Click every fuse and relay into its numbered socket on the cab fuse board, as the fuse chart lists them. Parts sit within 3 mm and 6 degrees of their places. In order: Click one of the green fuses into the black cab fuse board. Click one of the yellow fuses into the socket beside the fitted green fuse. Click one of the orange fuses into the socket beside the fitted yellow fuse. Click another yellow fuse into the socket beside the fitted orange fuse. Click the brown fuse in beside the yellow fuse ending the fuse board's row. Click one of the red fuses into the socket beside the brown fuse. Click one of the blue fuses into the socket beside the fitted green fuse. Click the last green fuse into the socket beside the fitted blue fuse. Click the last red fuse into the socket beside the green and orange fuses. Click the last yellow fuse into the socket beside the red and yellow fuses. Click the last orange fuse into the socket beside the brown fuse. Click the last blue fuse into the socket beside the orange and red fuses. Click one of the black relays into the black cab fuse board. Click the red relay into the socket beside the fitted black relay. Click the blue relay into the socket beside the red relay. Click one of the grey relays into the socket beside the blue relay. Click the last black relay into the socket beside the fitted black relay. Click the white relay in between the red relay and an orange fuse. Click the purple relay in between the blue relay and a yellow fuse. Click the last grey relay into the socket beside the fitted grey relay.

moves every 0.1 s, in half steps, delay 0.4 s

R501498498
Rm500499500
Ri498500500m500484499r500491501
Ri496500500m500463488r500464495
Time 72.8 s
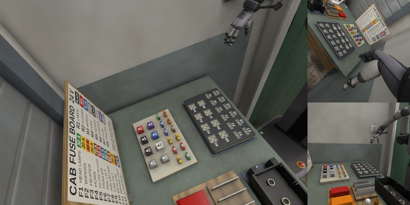C551 R572622427500600500414500449081t513490603i518589604m503590605r489590602e631544390

Ri496500500m501453468r502447473
Ri497500500m502465463r502457456
Rr502481464
Rm501496489r501496482
Rm500499494r500499494
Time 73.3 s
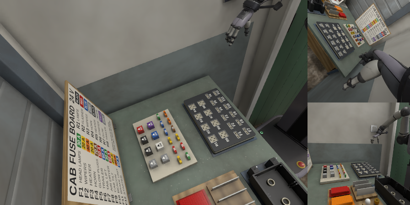C551 R572622427500600500414500449073t513490603i515589604m503561599r489565601e631544391

Rm500500496r500500495
R501494498
R501480498e500482500
R501462498e501464498
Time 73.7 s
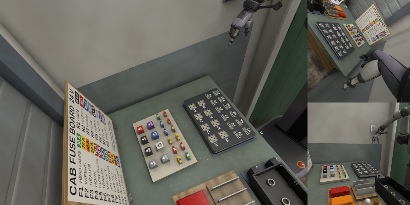C551 R572622427500600500414500449061t513489603i513589604m505536566r492533560e631544391

R501442498e503448499
R502432496e505444498
R502436496e504442497
R502440496e501442498
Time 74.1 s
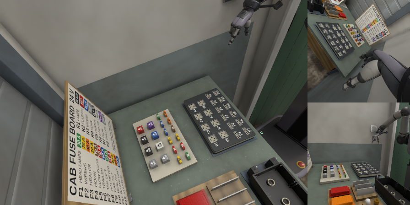C551 R572621427500600500414500449061t513489603i513589604m505536563r491533556e631543390

R501450498e495442502
Re494456503
hold
R503494499
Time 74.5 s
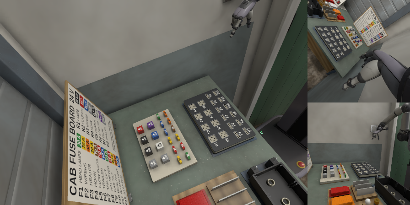C551 R572611427500600500414500449061t513489603i513589604m505536563r491533556e631535390

hold
hold
B501501500
B504505498
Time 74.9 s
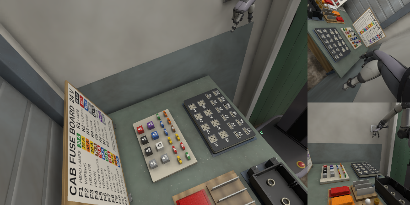C551 R572606427500600500414500449061t513489603i513589604m505536563r491533556e631527391

B509512496
R499498493 B516520494
B522527492
B527533490
B531538488
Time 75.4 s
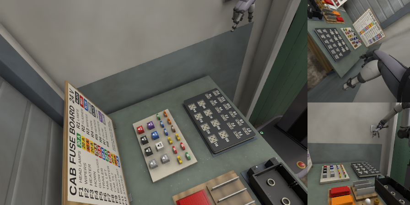C551 R572606427500600500414500450061t513489603i513589604m505536563r491533556e631527390

B535543486
B539548485
B542551484
B544553483
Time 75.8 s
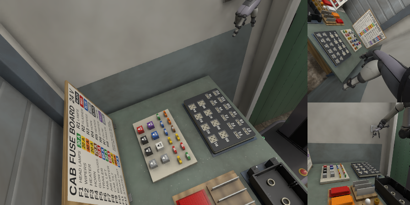C551 R571606416500600500413500451061t513489603i513589604m505536563r491533556e629527377

B545555483
B545556483
B545555483
B544553483
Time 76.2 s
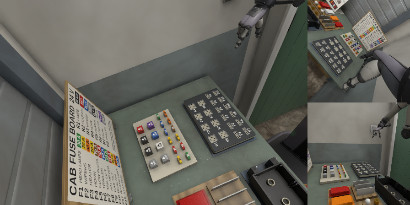C551 R568606396500600500411500455061t513489603i513589604m505536563r491533556e624527354

B542551484
B539548485
B535543486
B531538488
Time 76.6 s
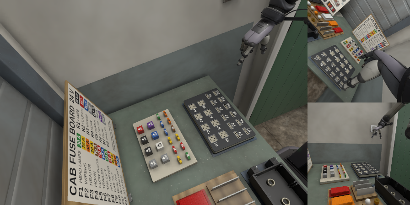C551 R563606371500600500408500460061t513489603i513589604m505536563r491533556e617527328

B526532490
B521526492
B516519494
B510512496
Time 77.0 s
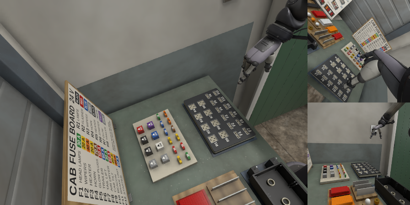C551 R558606350500600500407500464061t513489603i513589604m505536563r491533556e610527305

B504505498
hold
hold
hold
